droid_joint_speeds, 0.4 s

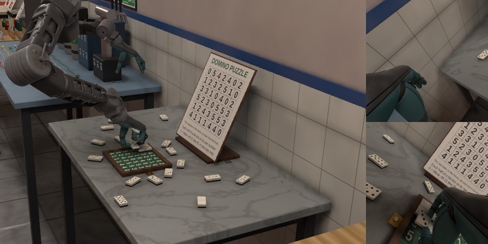R joints -40 63 -18 128 -2 -36 50, 271 -273 28, 0 -2 -100, 95 32 -1, 11, tips 18 28 107, 18 64 108, 7 45 63, -10 43 56. L joints -58 41 24 144 26 -53 26, 295 352 155, 0 0 -100, -100 0 0, 96, tips 15 12 123, 21 -106 124, 4 -106 125, -13 -107 122. Torso joints 426. Camera 166 -2021 755, 15 93 -34, 99 -15 2

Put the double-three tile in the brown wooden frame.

[0.06, -0.11, -0.06, -0.08, -0.07, 0.05, -0.04, 1.00, 0.000, 0.000, 0.000, 0.000, 0.000, 0.000, 0.000, 0.000, 0.000, 0.000, 0.000, 0.000, 0.00, 0.00, 0.00, 0.00, 0.00, 0.00, 0.00, 0.00, 0.000, 0.000, 0.000, 0.000, 0.000, 0.000, 0.000, 0.000, 0.000, 0.000, 0.000, 0.000, 0.000]
